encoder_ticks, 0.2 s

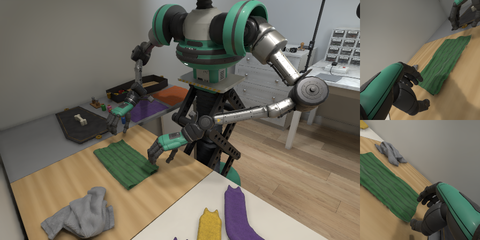R joints 6 59 -48 123 -20 -43 75, 421 -170 820, 37 7 -93, 91 18 38, 43, tips 15 18 124, 21 76 125, 4 77 125, -13 77 121, -28 78 109. L joints 9 58 -45 119 11 -23 37, 418 122 821, 30 -21 -93, -76 54 -37, 44, tips 15 -18 125, 21 -76 125, 4 -76 126, -13 -77 122, -28 -78 109. Torso joints 303. Base. Camera 772 616 1330, -59 -63 -50, -71 70 -5
2122,2722,1505,3450,1824,1557,2904,43,15,18,124,21,76,125,4,77,125,-13,77,121,-28,78,109,2154,2707,1533,3399,2171,1787,2469,44,15,-18,125,21,-76,125,4,-76,126,-13,-77,122,-28,-78,109,303,0,0,2048

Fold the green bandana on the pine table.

2134,2730,1499,3453,1846,1561,2887,51,15,12,124,21,81,125,4,82,125,-13,82,121,-28,84,109,2106,2682,1593,3402,2241,1781,2368,50,15,-13,124,21,-81,125,4,-81,126,-13,-81,122,-28,-83,109,303,0,0,2048
